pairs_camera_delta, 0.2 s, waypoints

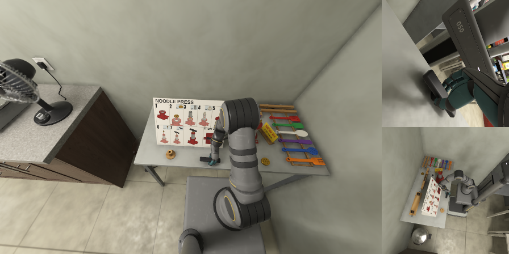R 115 190 740, -25 55 80, -7 81 -58, 24, tips 13 21 104, 18 57 105, 4 58 105. Base. Head 3 54. Camera 737, 0 -59 -81

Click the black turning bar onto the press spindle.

position x=+0 y=+0 z=+0 grip=-17 thumb thumb_x=+1 thumb_y=+13 thumb_z=-3 index index_x=+0 index_y=-5 index_z=-1 middle middle_x=+0 middle_y=-4 middle_z=-1 | base forward=+0 left=+0 turn_left=+0.0 | head pan=-0.1 tilt=-0.1
